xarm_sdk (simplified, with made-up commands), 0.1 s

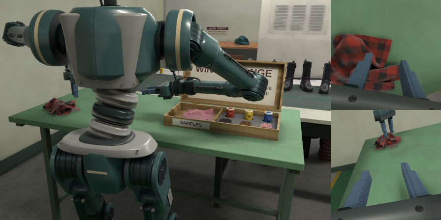R 407 -4 150, 17 97 -18, 99 -17 1, 50. L 495 400 89, 0 -1 -100, -78 -63 0, 44. Base. Camera -872 -355 493, 93 19 -31, 20 -98 0
right.set_servo_cartesian([406.6, -4.3, 150.1, 176.1, -79.7, 84.3])
right.set_gripper_position(387)
left.set_servo_cartesian([494.8, 400.4, 88.9, 179.8, -0.3, -50.9])
left.set_gripper_position(342)
base.move(0.0, 0.0, 0.0)

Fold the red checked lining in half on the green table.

right.set_servo_cartesian([406.5, -4.3, 150.2, 176.1, -79.7, 84.3])
left.set_servo_cartesian([494.7, 399.9, 85.9, 179.8, -0.3, -50.8])
